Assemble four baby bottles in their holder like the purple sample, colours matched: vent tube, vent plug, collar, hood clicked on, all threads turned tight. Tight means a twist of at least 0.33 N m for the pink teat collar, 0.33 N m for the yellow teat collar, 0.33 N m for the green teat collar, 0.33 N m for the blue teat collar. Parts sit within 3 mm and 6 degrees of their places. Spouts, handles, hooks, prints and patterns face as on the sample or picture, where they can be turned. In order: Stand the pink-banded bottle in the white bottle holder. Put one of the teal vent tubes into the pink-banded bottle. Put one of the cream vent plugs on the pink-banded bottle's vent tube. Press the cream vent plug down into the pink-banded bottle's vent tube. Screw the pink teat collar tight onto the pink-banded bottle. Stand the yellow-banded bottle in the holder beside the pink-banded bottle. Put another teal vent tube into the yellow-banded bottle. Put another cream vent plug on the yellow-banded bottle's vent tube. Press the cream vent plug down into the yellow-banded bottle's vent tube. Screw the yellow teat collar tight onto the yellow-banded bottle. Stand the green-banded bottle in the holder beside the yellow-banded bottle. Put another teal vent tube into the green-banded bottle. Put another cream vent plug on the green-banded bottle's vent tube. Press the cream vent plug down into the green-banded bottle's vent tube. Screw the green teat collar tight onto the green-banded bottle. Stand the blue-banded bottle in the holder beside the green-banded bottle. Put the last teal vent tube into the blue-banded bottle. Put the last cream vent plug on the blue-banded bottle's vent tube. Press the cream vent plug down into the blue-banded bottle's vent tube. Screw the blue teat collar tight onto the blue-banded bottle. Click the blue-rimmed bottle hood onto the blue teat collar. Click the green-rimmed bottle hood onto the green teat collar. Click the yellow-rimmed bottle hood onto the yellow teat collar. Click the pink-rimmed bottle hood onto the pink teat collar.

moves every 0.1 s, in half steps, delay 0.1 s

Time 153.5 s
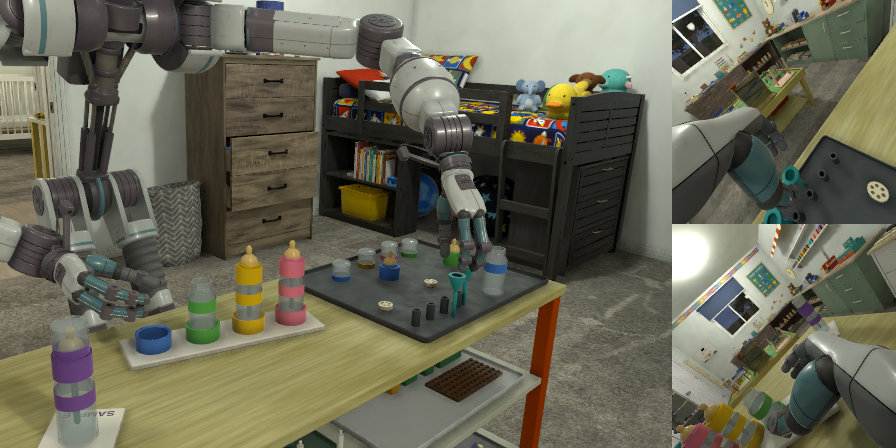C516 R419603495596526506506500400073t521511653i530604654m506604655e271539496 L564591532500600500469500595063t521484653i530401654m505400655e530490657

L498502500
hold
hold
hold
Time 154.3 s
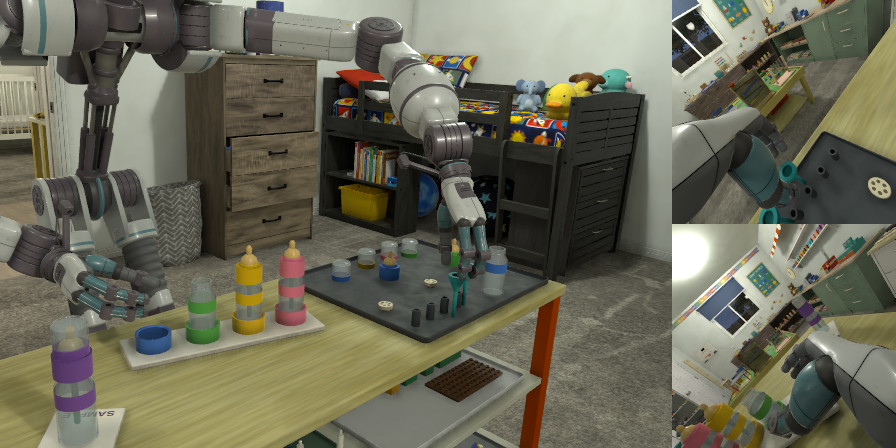C516 R419603495596526506506500400073t521511653i530604654m506604655e271539496 L564598532500600500469500595055t521480653i530404654m506404655e529494655

L500522500t500499500i500501500m500502500
Lt500496500i500503500m500502500
Lt501490499i500508499m500505499
Lt500501500i500501500m500501500
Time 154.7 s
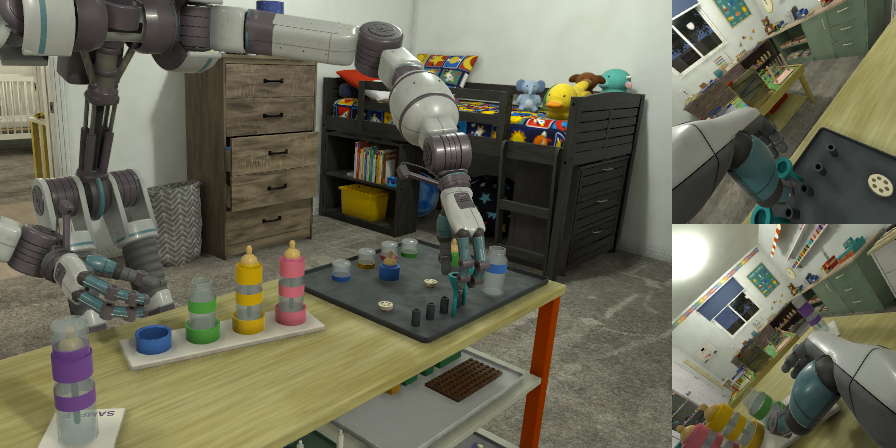C516 R419603495596526506506500400073t521511653i530604654m506604655e271539496 L564601532500600500469500595048t522475653i530408654m506406654e529495655

Lt500501500i500500501m500501500
Lt499500501i500501501m500503501
Li500505500m500505500
Lt500496500i500507499m500505500
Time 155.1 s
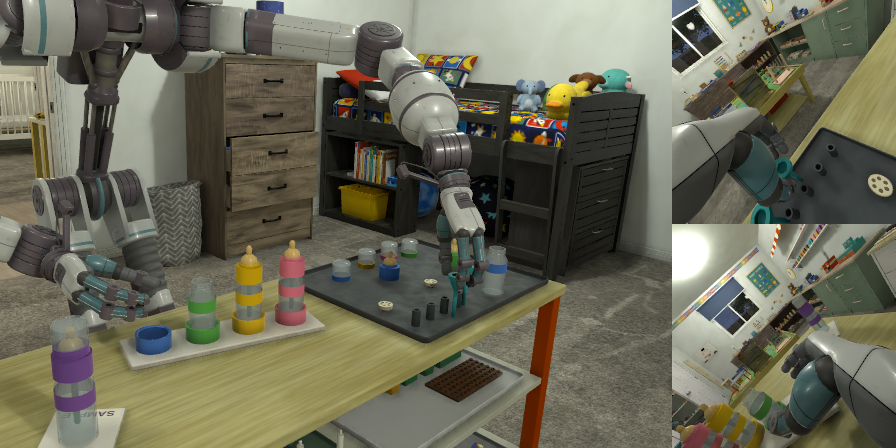C516 R419603495596526506506500400073t521511653i530604654m506604655e271539496 L564601532500600500469500595043t521474654i530410655m506410655e529495655

Lt500495500i500507500m500505500
Lt500495500i500505500m500505500
Lt500495500i500504500m500505500
Lt500495500i500506500m500505500
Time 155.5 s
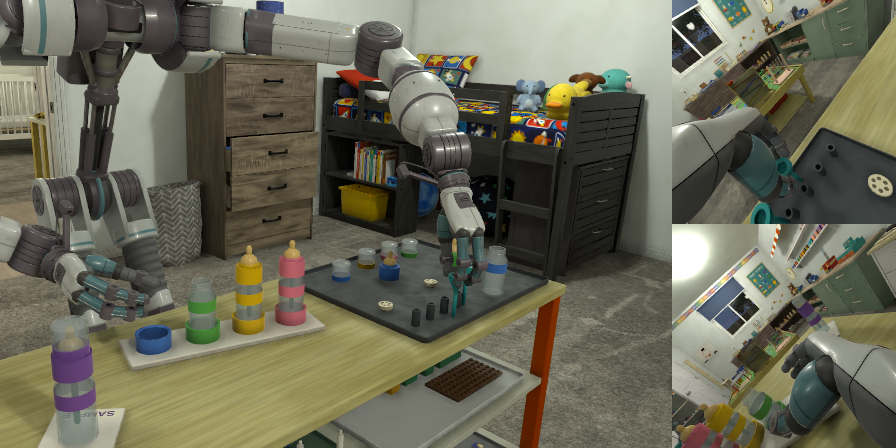C516 R419603495596526506506500400073t521511653i530604654m506604655e271539496 L564601532500600500469500595031t521468654i530417655m506416655e529495655

Lt500495500m500505500
Lt500499500i500501500m500501500
Lt501490497i500504498m500502498
Lt501481495i500510497m500505498
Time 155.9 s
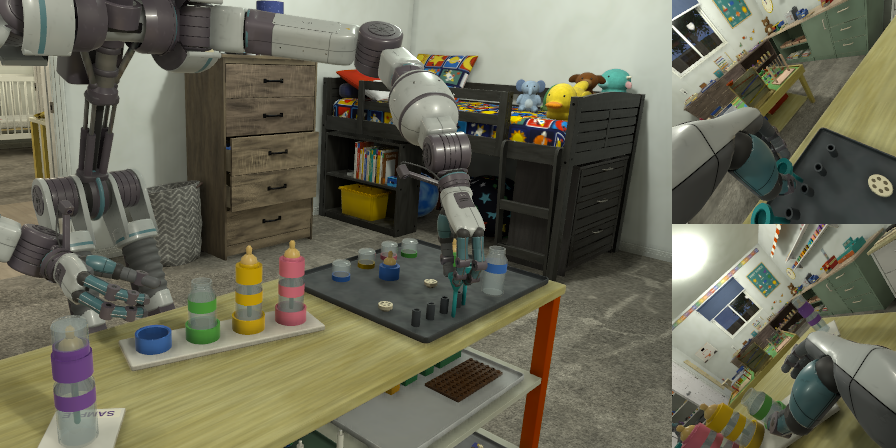C516 R419603495596526506506500400073t521511653i530604654m506604655e271539496 L564601532500600500469500595028t522467654i530420655m506418655e529495655

L502498500t502476492i500514495m500507497
L500486500t502478493m500508497
L500468500t502478493i499515495m501509497e501480506
L498442500t502479494m501510497e502466512
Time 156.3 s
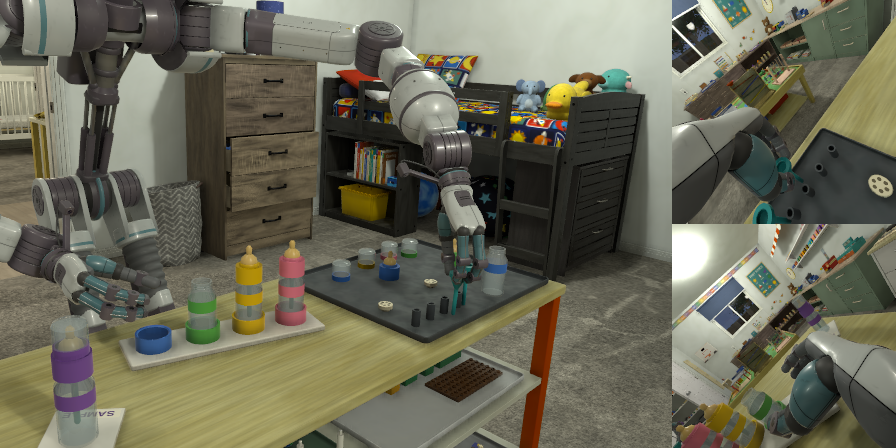C516 R419603495596526506506500400073t521511653i530604654m506604655e271539496 L564598532500600500469500595024t522464653i530421654m505418654e529493656

L494422497e501460518
L469418489500502500500e502458516
L444422480500504500500e501458508
L421438470502506500500e500464498
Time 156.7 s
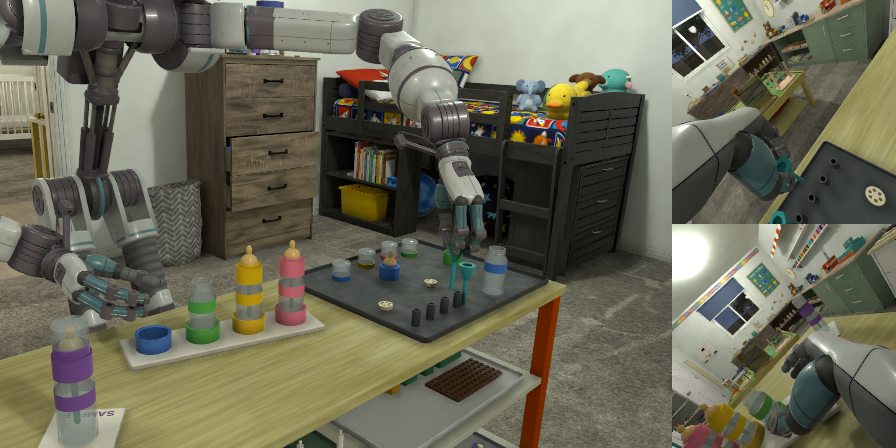C516 R419603495596526506506500400073t521511653i530604654m506604655e271539496 L558581530500600500470500595024t522464653i530421654m506418654e530485659

L410450465500506500500e499470490
L402464463500508502500e499476482
L400470463500508502500
L398476465502508502500
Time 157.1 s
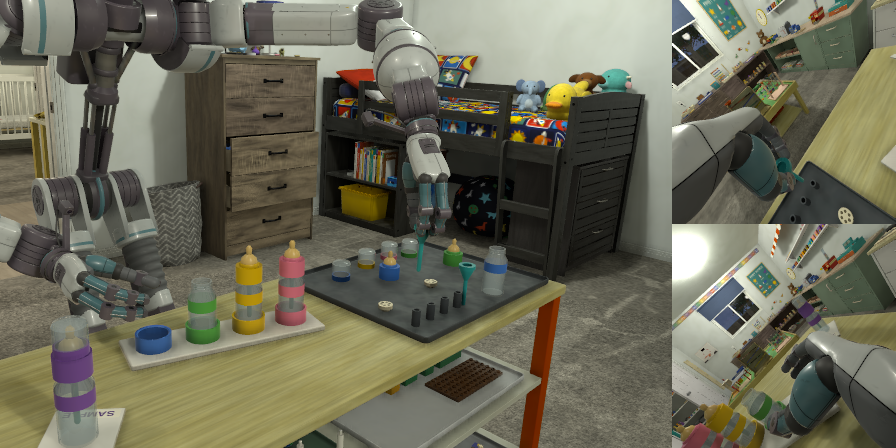C516 R419603495597526506506500400073t521511653i530604654m506604655e271538496 L538572522500600500475500597024t522464653i530421654m506418654e529479656

L398480465502506500500e499488467
L398478463500508500500e498486461
L396482463500508502500e496490457
L396486463500508502500e496494457
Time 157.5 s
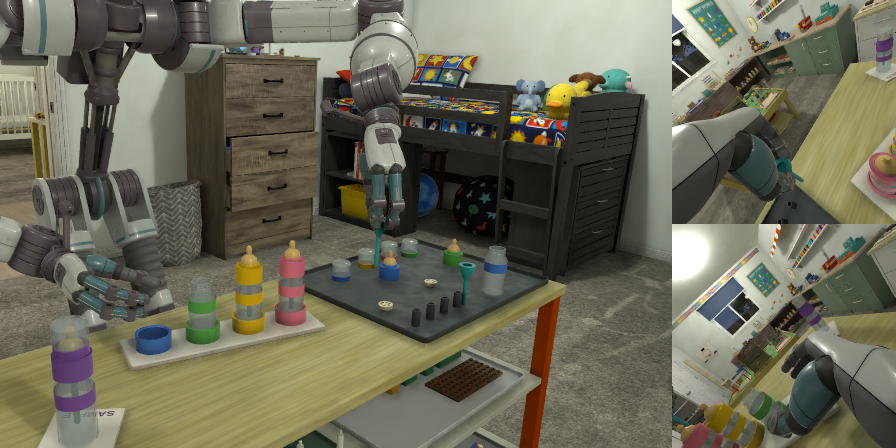C516 R419603495596526506506500400073t521511653i530604654m506604655e271539496 L516568515500600500480500598024t522464653i530421654m506418654e529477648

L398488463500508502500e494496447
L398490465500508500500e493498449
L396486465500508500500e490496442
L396488465500506500500e489498440
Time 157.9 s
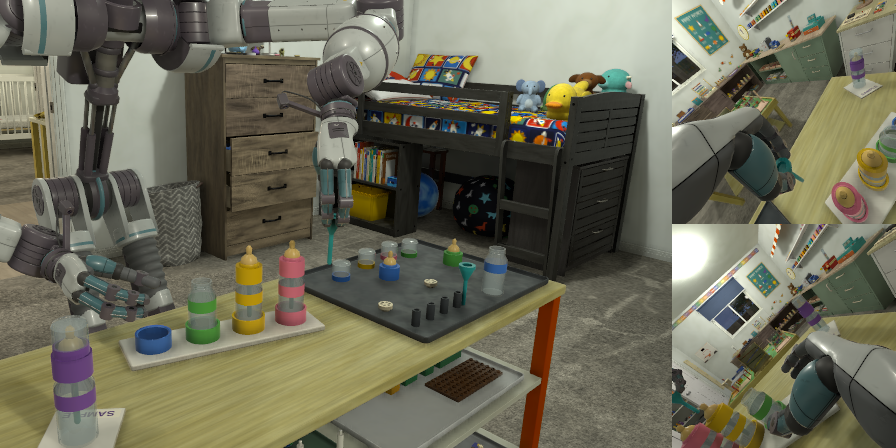C516 R419603495596526506506500400073t521511653i530604654m506604655e271539496 L494565507500600500486500599024t522464653i530421654m506418654e528476637

L396492467500506502500e487500437
L393492470500508502500e485500437
L395494473500508500500e483502437
L392500478500508500500e481506437
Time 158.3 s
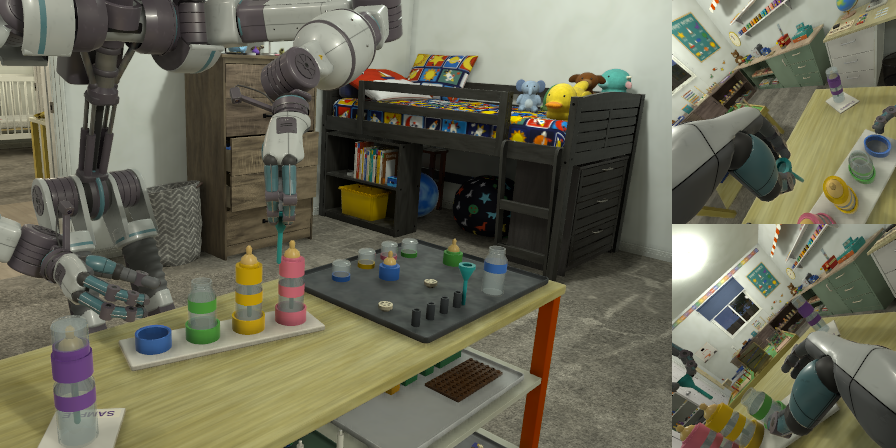C516 R419603495596526506506500400073t521511653i530604654m506604655e271539496 L474564501500600500490500600024t522464653i530421654m506418654e525476627

L393508486500508500500e479512438
L398518495500506500500e480520443
L407518501498504500500e481520451
L428520506
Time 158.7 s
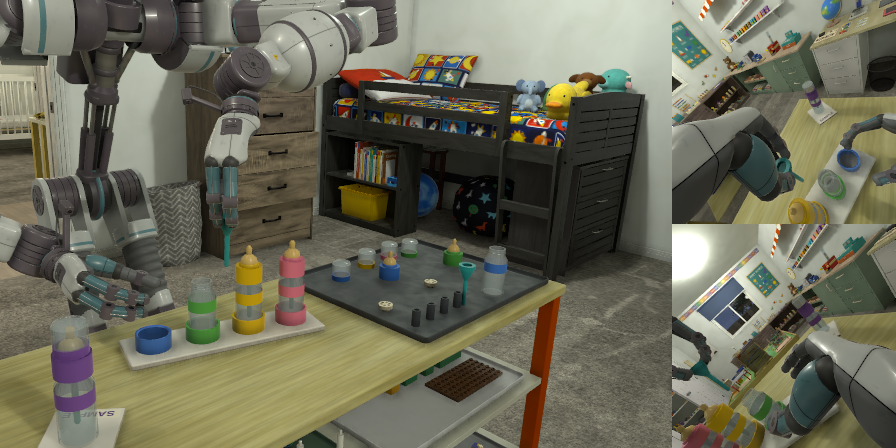C516 R419603495596526506506500400073t521511653i530604654m506604655e271539496 L450567499500600500495500600024t522464653i530421654m506418654e520480611

L453510503500502502500
L475508502
hold
hold
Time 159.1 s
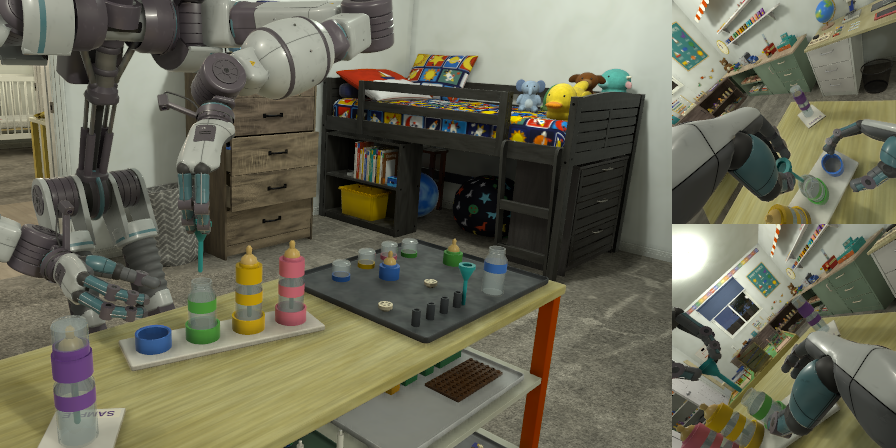C516 R419603495596526506506500400073t521511653i530604654m506604655e271539496 L443568499500600500496500600024t522464653i530421654m506418654e519482607

hold
L500520502
L500544502
L500574502e497548492
L502588500e494556489
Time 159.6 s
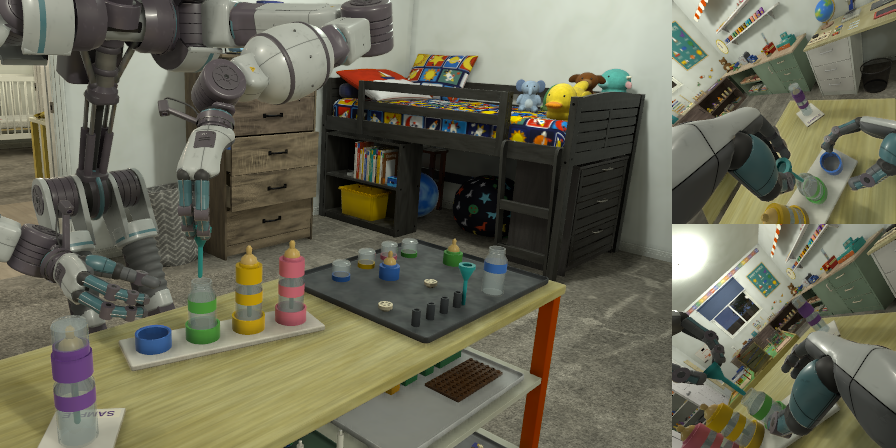C516 R419603495596526506506500400073t521511653i530604654m506604655e271539496 L443575499499600500496500600024t522464653i530421654m506418654e519487607

L502584500e493558493
L500566500498500498500t501479494e493548495
L498548500e494534497
L498534502
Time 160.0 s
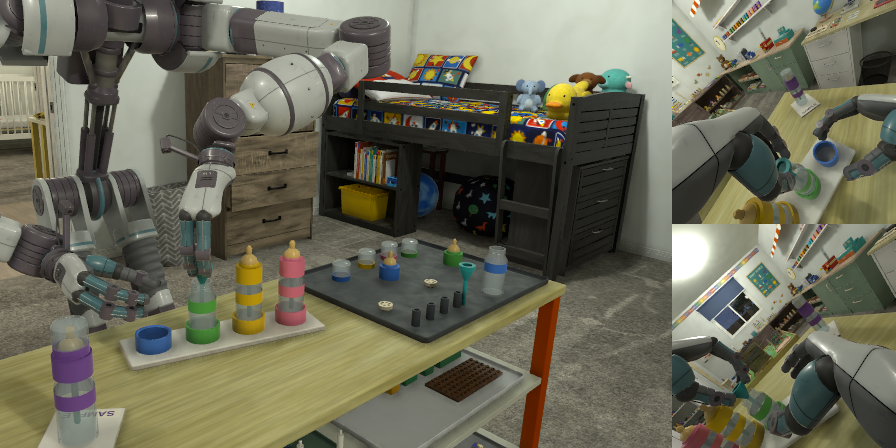C516 R419603495596526506506500400073t521511653i530604654m506604655e271539496 L444591499500600500496500600024t522464653i530421654m506418654e517497605

hold
L502506500
hold
hold
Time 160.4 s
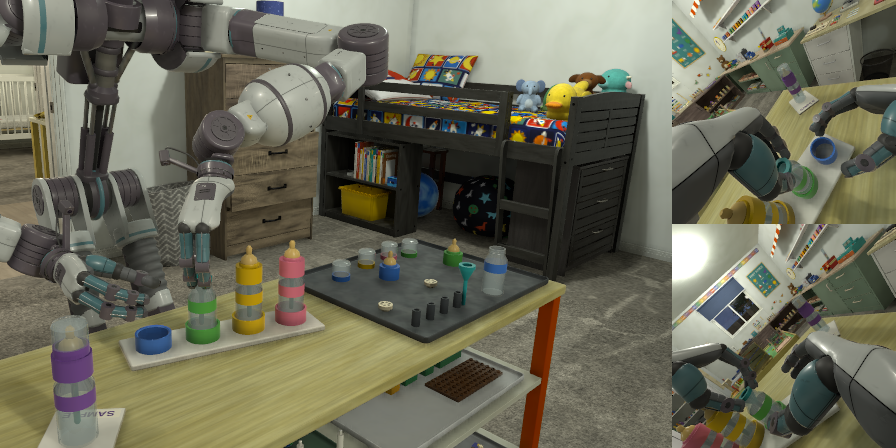C516 R419603495596526506506500400073t521511653i530604654m506604655e271539496 L443593499500600500496500600024t522464653i530421654m506418654e517499605

L500500500
hold
hold
hold
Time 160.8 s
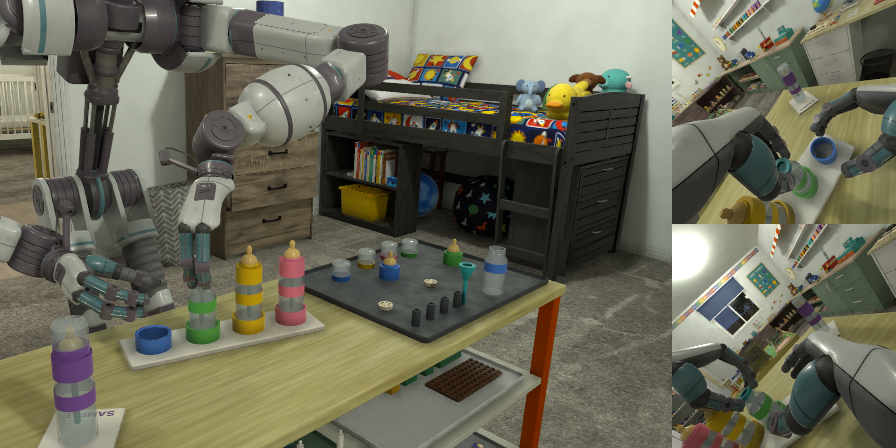C516 R419603495596526506506500400073t521511653i530604654m506604655e271539496 L443593499500600500496500600024t522465653i530421654m506418654e517499605

L502502500t501481495i500511497m501508497
L502504500500498500500t500492498i500505499m500504499
Lt500501500i499500500m500499500
Li499499500
L500502500500498500500m500499500
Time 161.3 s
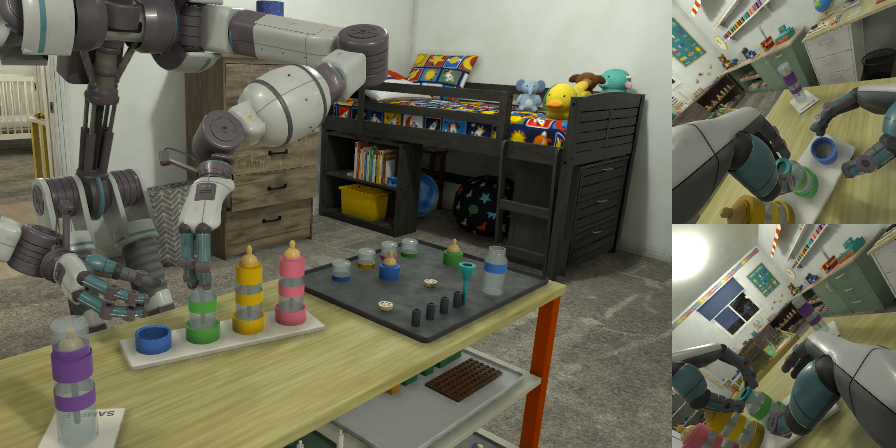C516 R419603495596526506506500400073t521511653i530604654m506604655e271539496 L444594499500600500495500600028t521467653i530420654m506417655e517499605

Lt500500499i500499500m500499500
L500498500t500501500i500498500m500498500
L500494500t500506500i500493500m500494500
L500478500t500510501i500488500m500490500
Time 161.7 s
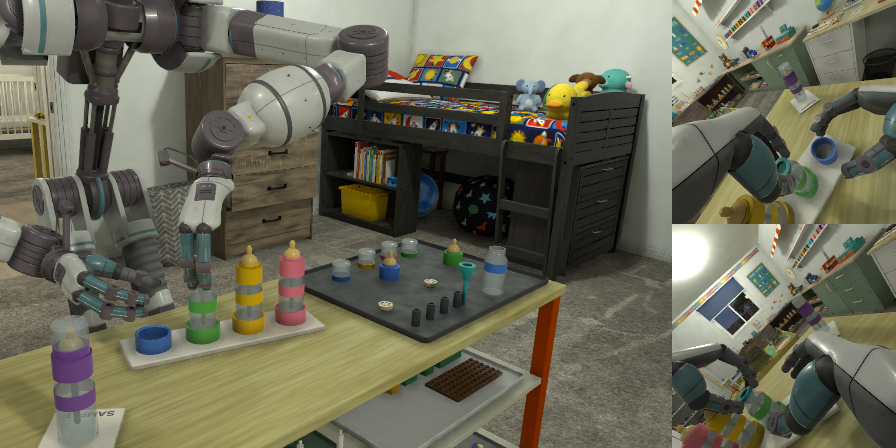C516 R419603495596526506506500400073t521511653i530604654m506604655e271539496 L444593499500600500494500600032t521469653i530417654m506414655e517499605

L504458503t500508500i500491500m500493500
L521436511e515446520
L541424522500498500500t500501500e522432540
L566430534
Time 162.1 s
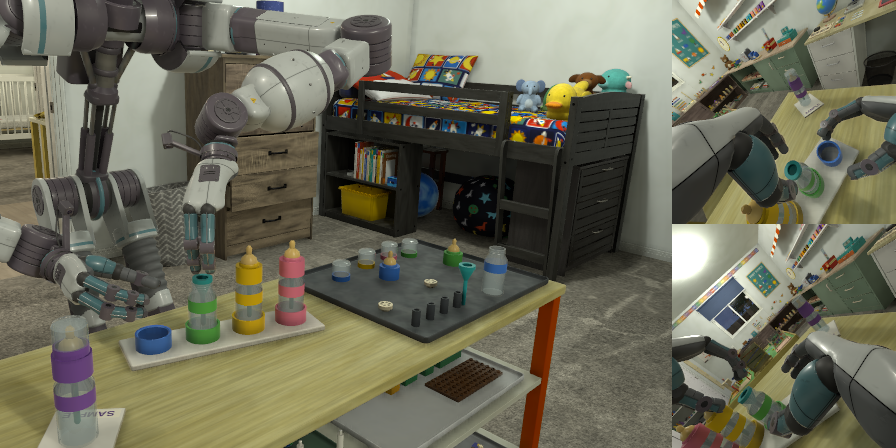C516 R419603495596526506506500400073t521511653i530604654m506604655e271539496 L446583501500600499494501600048t521476653i530408654m506407655e519494608

L586448545502498500500
L598472551502498502500e531464593
L602486549502496502500e527472595
L604502550e521484590
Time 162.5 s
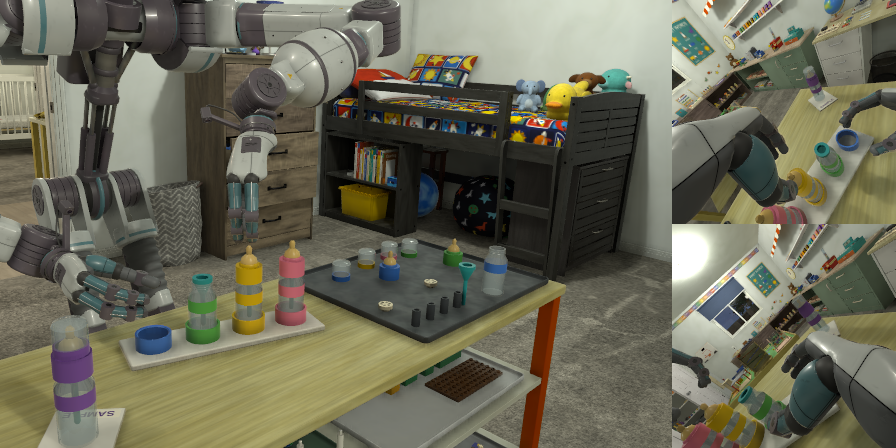C516 R419603495596526506506500400073t521511653i530604654m506604655e271538496 L467574512500600500492500600048t521476653i530408654m506407655e526482629

L602514547500496500500e516494585
L601528545e513502579
L601536541500496498500e509506566
L597552538e506514553
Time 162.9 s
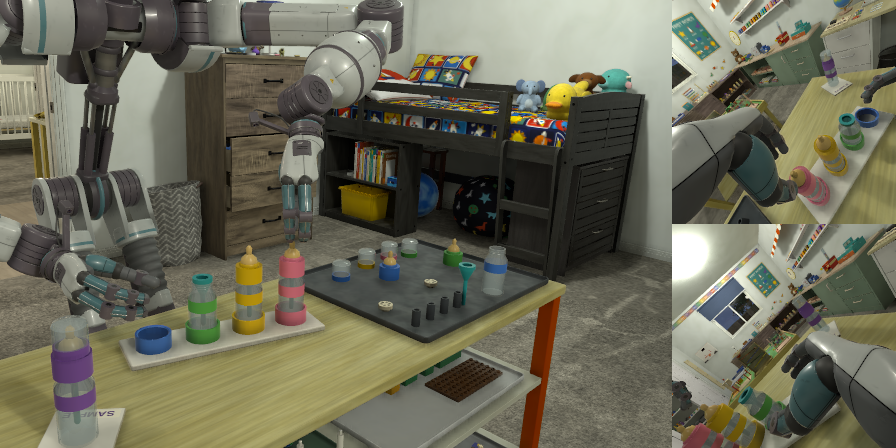C516 R419603495596526506506500400073t521511653i530604654m506604655e271538496 L486577520500600499490501599048t521476653i530408654m506407655e529481643

L594558534e504518545
L590564533500496500500e502520539
L586568535
L584570536500496500500
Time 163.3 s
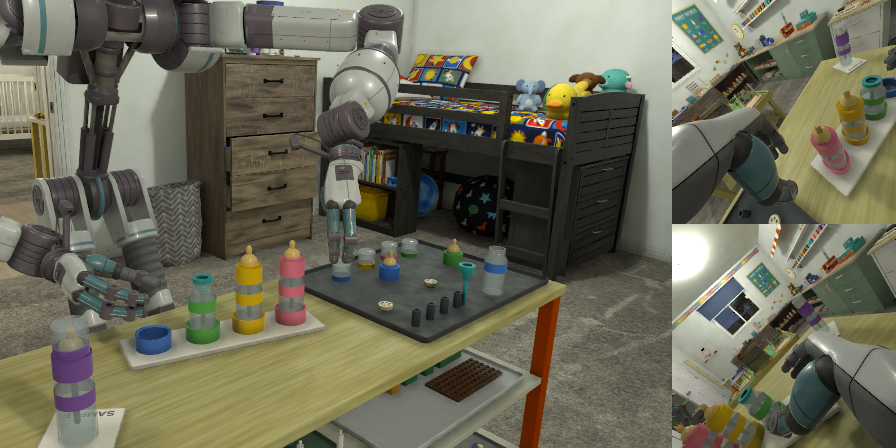C516 R419603495596526506506500400073t521511653i530604654m506604655e271539496 L508592529500600500487500599048t521476653i530408654m506407655e530486655

L584568536
L580570536e498518512
L574564533500498498500e499514506
L555548524
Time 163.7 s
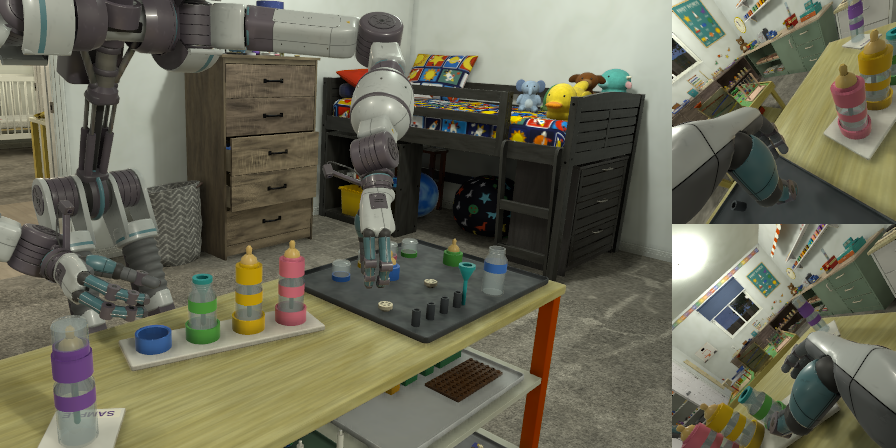C516 R419603495596526506506500400073t521511653i530604654m506604655e271539496 L523605535500600500486500599048t521476653i530408654m506407655e530490658

L536536517
L519514507
hold
L500500500
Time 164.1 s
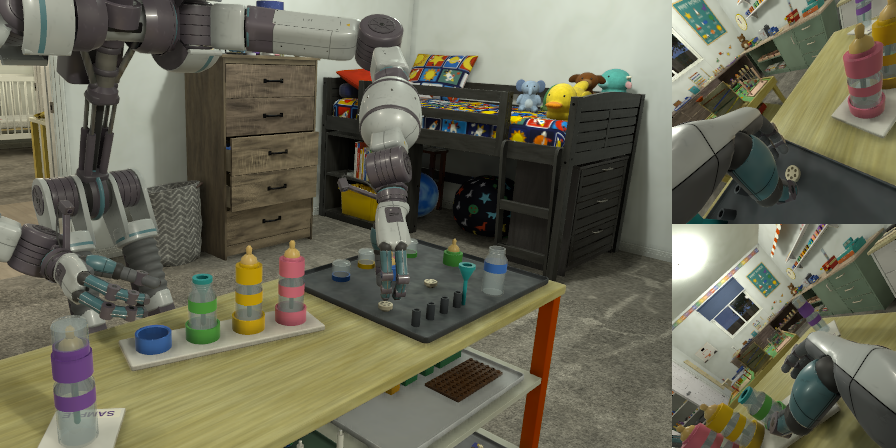C516 R419603495596526506506500400073t521511653i530604654m506604655e271539496 L530611538500600500485500599048t521476653i530408654m506407655e530491658

hold
hold
hold
L500512498t500499500i500499500m500501500
L500526498t500495499i500502500m500502499
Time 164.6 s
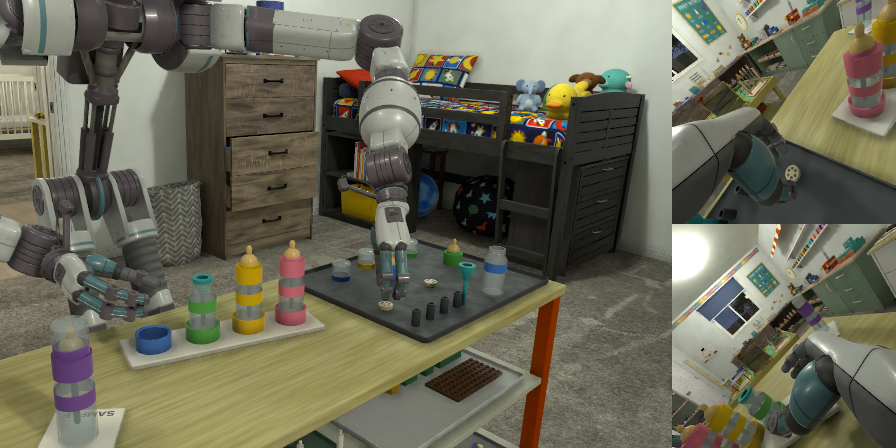C516 R419603495596526506506500400073t521511653i530604654m506604655e271539496 L530611538500600500485500599048t521476653i530408654m506407655e530491658

L498536498t500498500i500501500m500502500
L500536500t500497500
L500530502t501493499i500504500m500503500
L500522502t500499500i500500501m500501500
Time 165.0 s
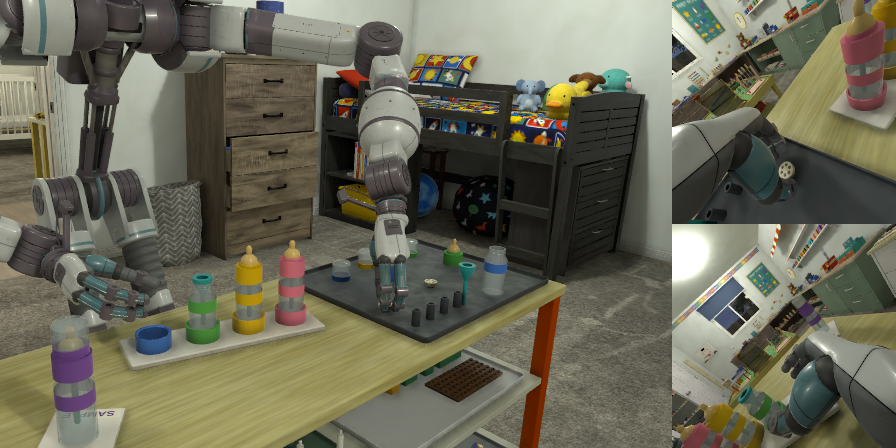C516 R419603495596526506506500400073t521511653i530604654m506604655e271539496 L530619538500600500485500599042t522472653i530410654m506410655e529497656

L500510500t500503500i500500501
Li500499500m500499500
hold
Lt500501500i500498500
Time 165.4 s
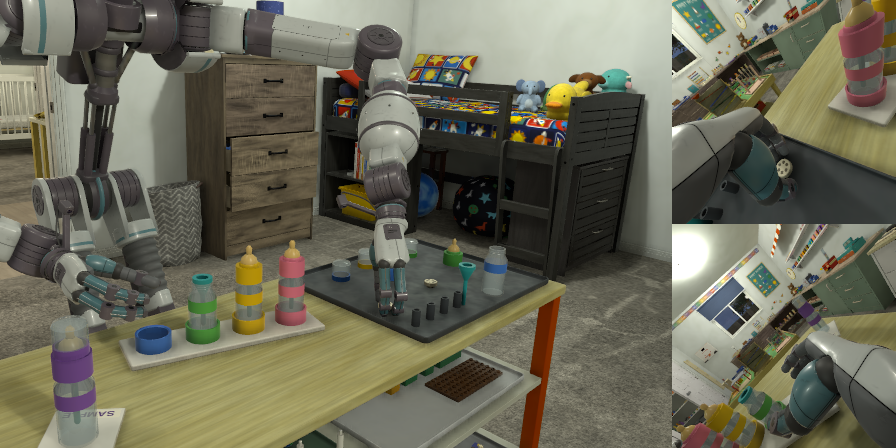C516 R419603495596526506506500400073t521511653i530604654m506604655e271539496 L530620538500600500485500599043t521474653i530411655m506410654e529498656

Lt500498500i500502500m500502500
Lt500495500i500504500m500505500
Li500505500
Lt500496500i500505500m500505500
Lt500497500i500505500m500505500
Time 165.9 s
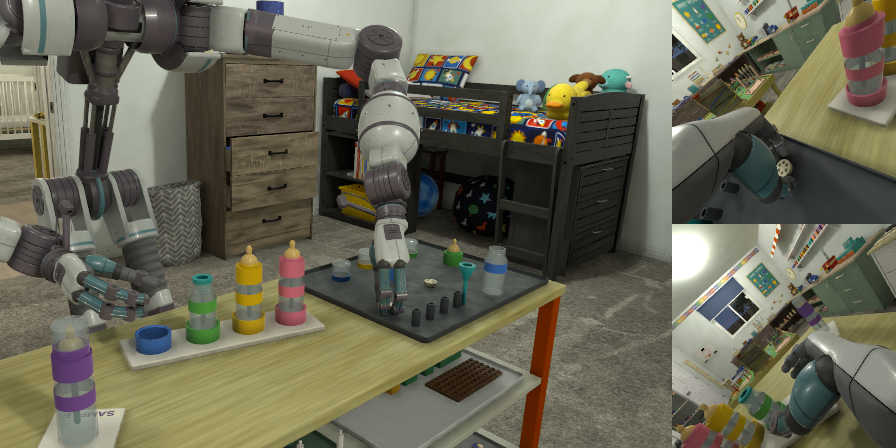C516 R419603495596526506506500400073t521511653i530604654m506604655e271539496 L530620538500600500485500599035t522470653i530415655m506415654e529498656

Lt500497500i500505500m500505500
Lt500497500i500505500m500505500
Lt500496500i500505500m500505500
Lt500496500i500506500m500505500
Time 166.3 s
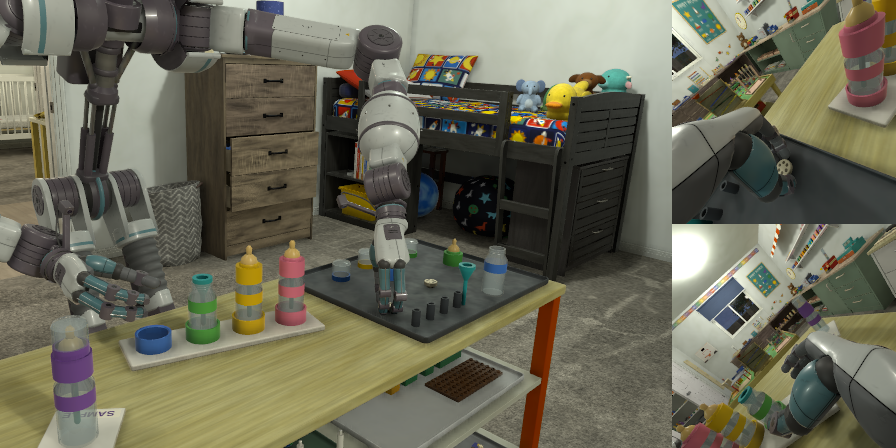C516 R419603495596526506506500400073t521511653i530604654m506604655e271539496 L530620538500600500485500599026t522467653i530420655m506421655e529498656

Lt499500500i500506500m500505500
Li500502500m500501500
Lt500490498i500506498m500502499
Lt502480495i500510496m501504497
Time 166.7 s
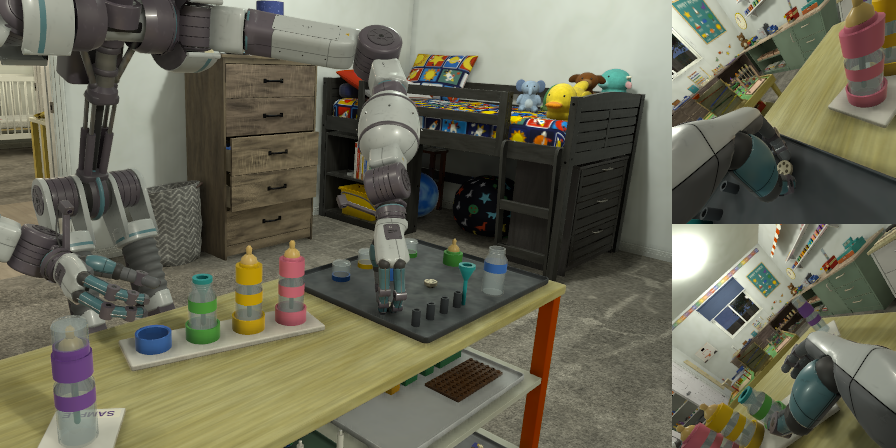C516 R419603495596526506506500400073t521511653i530604654m506604655e271539496 L530620538500600500485500599024t521467653i530423655m505423655e529498656

Lt503475493i500514495m501507497
L500500500
L500486500t502477493i499514495m500509497
L496468497t502480494i499513496m500508497e502474502
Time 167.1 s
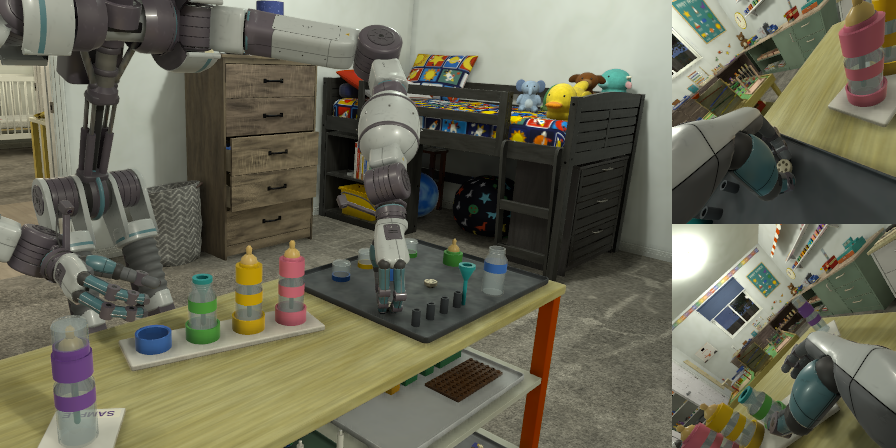C516 R419603495596526506506500400073t521511653i530604654m506604655e271539496 L530619538500600500485500599020t522464653i530423654m506423655e529498656

L484442484t501484496i499510497m500507498e502462498
L468426469e503460492
L448424456500502500500
L436430442500504500500
